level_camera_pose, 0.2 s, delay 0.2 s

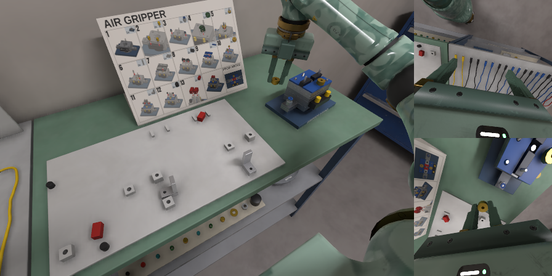R 195 320 505, -2 100 0, 96 2 -30, 22. L -447 195 -116, 0 100 0, -88 0 -48, 110. Base. Head -29 49. Camera 1318, 0 75 66, 100 0 0
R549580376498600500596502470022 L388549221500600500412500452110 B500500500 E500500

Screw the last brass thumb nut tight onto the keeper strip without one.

R569574389499600500597501526000
